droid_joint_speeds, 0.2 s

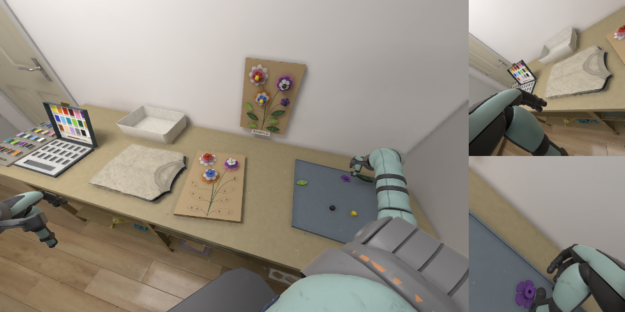R joints -7 45 53 75 58 -78 26, 238 -772 66, 1 0 -100, 59 -81 0, 16, tips 14 19 90, 14 60 91, 6 36 63. L joints 43 47 -16 136 106 -149 115, 419 205 253, 0 0 -100, -100 0 0, 81, tips 13 10 103, 18 -89 104, 3 -90 105. Torso joints 275. Base. Head -30 40. Camera 113 -44 606, 60 -38 -70, -50 -87 5

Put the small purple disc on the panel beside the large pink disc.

[0.04, -0.01, -0.04, -0.27, -0.10, 0.26, -0.17, 0.80, 0.000, 0.000, 0.000, 0.000, 0.000, 0.000, 0.000, 0.000, 0.000, -0.01, 0.00, 0.01, 0.00, 0.00, 0.00, -0.01, 0.00, 0.000, 0.000, 0.000, 0.000, 0.000, 0.000, 0.000, 0.000, 0.000, 0.000, 0.000, 0.000, 0.00, 0.00, 0.00]
